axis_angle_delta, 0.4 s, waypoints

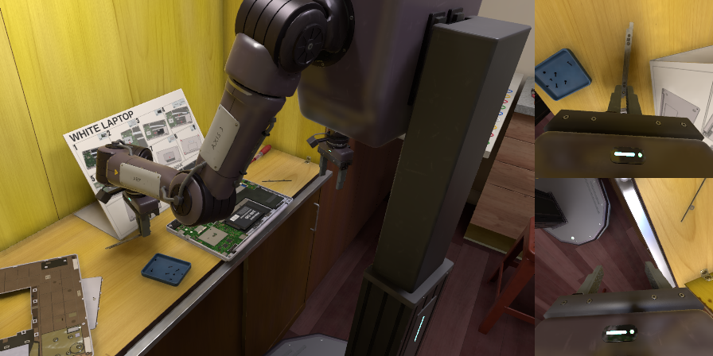R 295 -273 818, 0 0 -100, 97 -23 0, 76. L 459 283 804, 0 0 -100, 100 -8 0, 9. Base. Camera -332 648 1501, 59 -60 -54, -69 -72 5

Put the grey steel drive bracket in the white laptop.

right position: 0.0 -0.1 0.0
left position: -2.1 -15.1 1.5; rotation: 0.01 0.00 1.00 9.6; gripper: 0.8
